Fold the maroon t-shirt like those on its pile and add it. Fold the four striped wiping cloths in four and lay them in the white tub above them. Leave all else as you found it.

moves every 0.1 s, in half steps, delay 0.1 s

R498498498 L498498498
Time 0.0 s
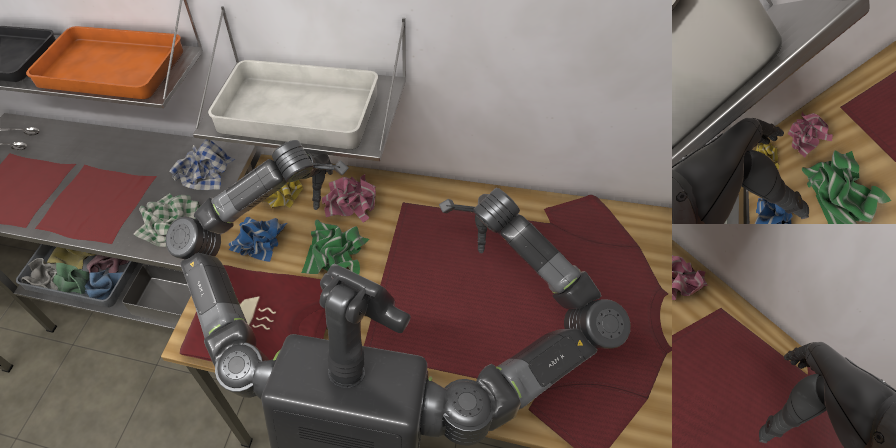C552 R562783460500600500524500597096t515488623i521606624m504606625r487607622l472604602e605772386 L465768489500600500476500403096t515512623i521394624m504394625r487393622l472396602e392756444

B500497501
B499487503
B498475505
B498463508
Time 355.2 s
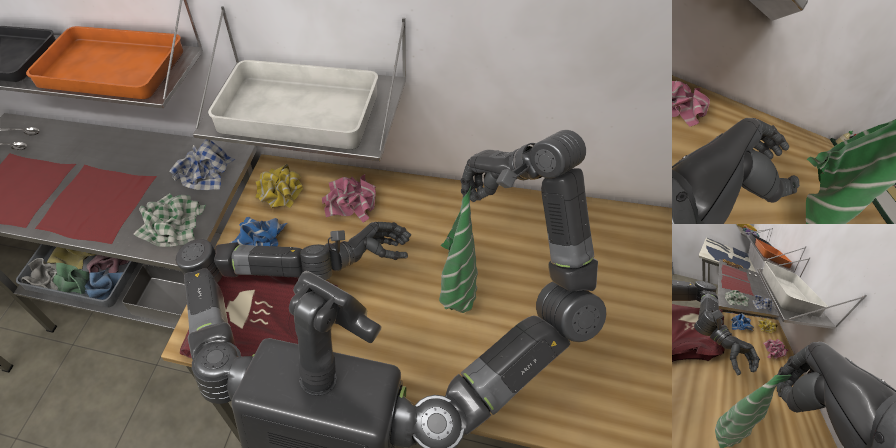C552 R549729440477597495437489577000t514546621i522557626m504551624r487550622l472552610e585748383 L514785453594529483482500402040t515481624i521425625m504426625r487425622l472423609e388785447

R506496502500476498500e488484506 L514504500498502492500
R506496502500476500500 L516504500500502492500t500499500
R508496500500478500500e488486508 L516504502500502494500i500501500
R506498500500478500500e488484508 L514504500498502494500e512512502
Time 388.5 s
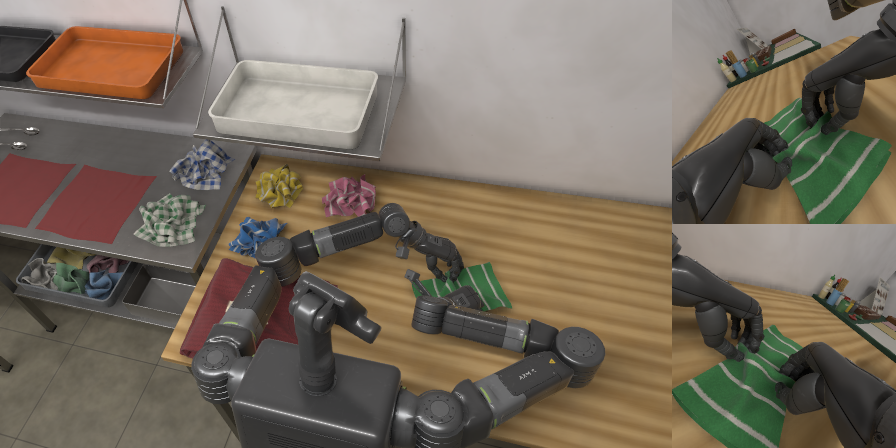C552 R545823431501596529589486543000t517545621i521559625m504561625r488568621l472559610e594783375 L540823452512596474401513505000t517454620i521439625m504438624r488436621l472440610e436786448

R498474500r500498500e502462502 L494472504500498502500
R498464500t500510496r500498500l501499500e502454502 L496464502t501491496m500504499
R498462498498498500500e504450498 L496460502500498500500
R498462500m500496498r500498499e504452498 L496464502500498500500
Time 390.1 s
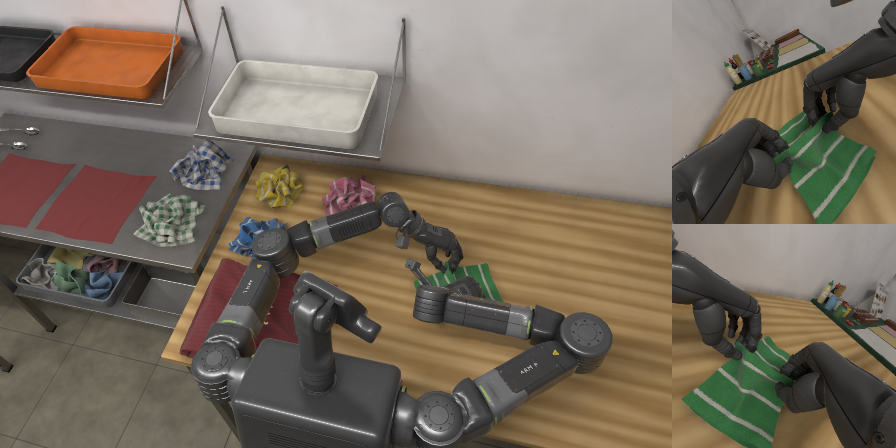C552 R545814432500596528589487544000t517545621i520560625m504559625r488563620l473556610e594769375 L539814454511596474401512503000t517454621i521439625m504440624r488436620l472442610e435780448

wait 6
R498484502500496502500 L496486502500498500500
R498470506500494502500 L494470506500494500500
R498452510502490500500 L490450508500490500500
R496440512500488498500 L484440508500488500500
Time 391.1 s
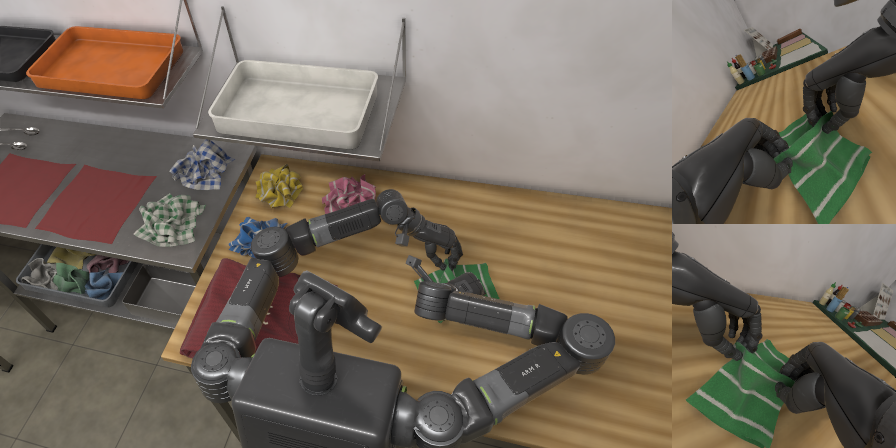C552 R545809433498596528587488548000t517545621i520560625m504559625r488563620l473556610e594767374 L539809455512596475401512499000t517454621i521439625m504440624r488436620l472442610e434777449

R494434510500484500500 L480434506500486500500
R490436506500482500500 L476436504500482500500
R488436502500480500500e506470480 L472436500500480500500
R484434502500478500500 L466436496500478500500
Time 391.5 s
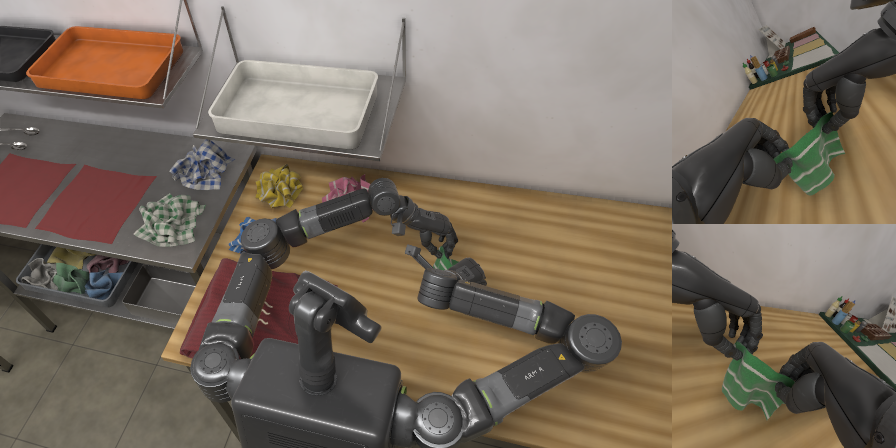C552 R544797435495596527581488557000t517545621i520560625m504559625r488563620l473556610e595762371 L535797456515596476401512488000t517454621i521439625m504440624r488436620l472442610e429770450

R482436502500478500500 L462438493500476500500e454452505
R478440502502476500500 L460440493500476500500e454450501
R478448502502476500500 L458446491500476500500e454456499
R476452504500476500500 L458452491500476500500e454462497
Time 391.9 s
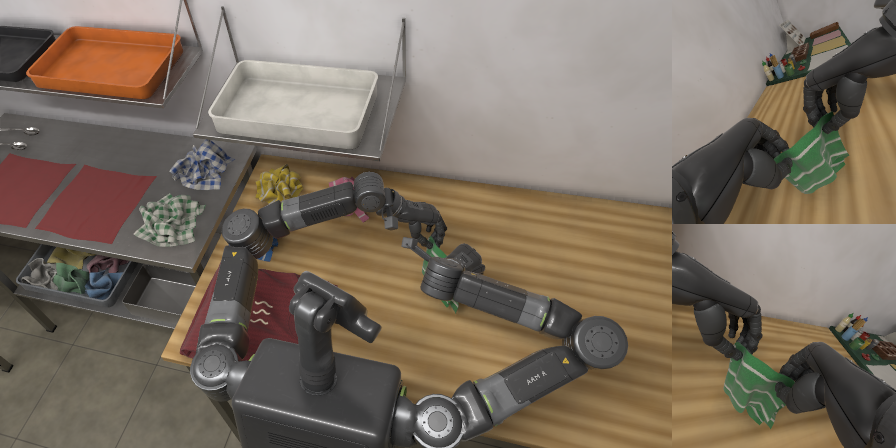C552 R540785435490596527571488570000t517545621i520560625m504559625r488563620l473556610e595757369 L528785454519596479405512472000t517454621i521439625m504440624r488436620l472442610e419761451

R476458504500476500500 L456460491500476500500e456468497
R472460504500476500500 L454462491500476500500e454468495
R470464504500476500500 L452464489500476500500e454468493
R466464504500476500500 L452464489500476500500e454462489
